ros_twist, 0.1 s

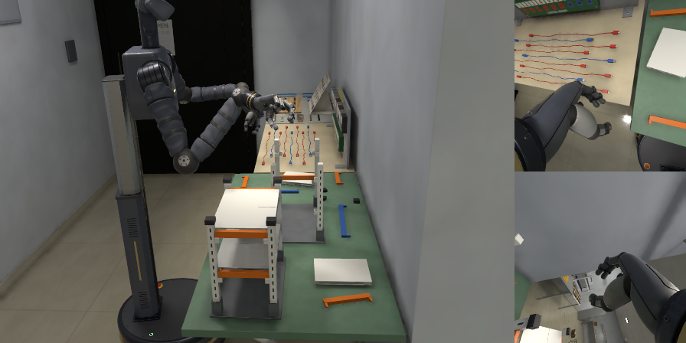R 510 -476 489, 14 -84 -52, 85 -16 49, 40, tips 15 19 124, 24 75 125, 6 74 125, -10 40 66, -22 39 60. L 477 411 216, -30 -33 -89, -80 -42 43, 40, tips 15 -19 125, 24 -74 126, 6 -75 125, -10 -40 66, -22 -39 60. Base. Camera 265 -1987 903, 9 93 -36, 99 -11 -4

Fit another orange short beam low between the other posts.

right_twist: {linear: {x: 0.000, y: 0.000, z: 0.000}, angular: {x: 0.00, y: 0.00, z: 0.00}}
right_gripper: {position: 0.040}
right_thumb: {thumb_x: 0.000, thumb_y: 0.000, thumb_z: 0.000}
right_index: {index_x: 0.000, index_y: 0.000, index_z: 0.000}
right_middle: {middle_x: 0.000, middle_y: 0.000, middle_z: 0.000}
right_ring: {ring_x: 0.000, ring_y: 0.000, ring_z: 0.000}
right_little: {little_x: 0.000, little_y: 0.000, little_z: 0.000}
left_twist: {linear: {x: 0.000, y: 0.000, z: 0.000}, angular: {x: 0.00, y: 0.00, z: 0.00}}
left_gripper: {position: 0.040}
left_thumb: {thumb_x: 0.000, thumb_y: 0.000, thumb_z: 0.000}
left_index: {index_x: 0.000, index_y: 0.000, index_z: 0.000}
left_middle: {middle_x: 0.000, middle_y: 0.000, middle_z: 0.000}
left_ring: {ring_x: 0.000, ring_y: 0.000, ring_z: 0.000}
left_little: {little_x: 0.000, little_y: 0.000, little_z: 0.000}
cmd_vel: {linear: {x: 0.001, y: 0.000}, angular: {z: 0.63}}
